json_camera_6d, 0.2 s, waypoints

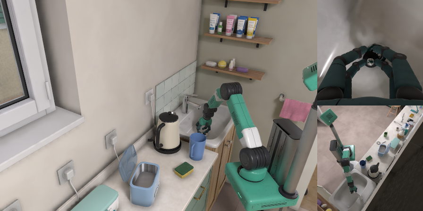R 326 188 1928, -11 69 72, 99 4 12, 11, tips 18 -13 147, 18 14 147, -18 17 147, -18 -17 147. Camera 1099, 2 -88 -47
{"arm": {"position": [0.326, 0.188, 1.928], "rotation": [-0.058, -0.728, 0.684, 0.992, 0.035, 0.122], "gripper": 0.011, "thumb": [0.018, -0.013, 0.147], "index": [0.018, 0.014, 0.147], "middle": [-0.018, 0.017, 0.147], "ring": [-0.018, -0.017, 0.147]}}

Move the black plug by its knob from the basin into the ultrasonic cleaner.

{"arm": {"position": [0.326, 0.188, 1.928], "rotation": [-0.066, -0.727, 0.684, 0.991, 0.034, 0.132], "gripper": 0.002, "thumb": [0.018, -0.008, 0.147], "index": [0.018, 0.009, 0.147], "middle": [-0.018, 0.017, 0.147], "ring": [-0.018, -0.016, 0.147]}}
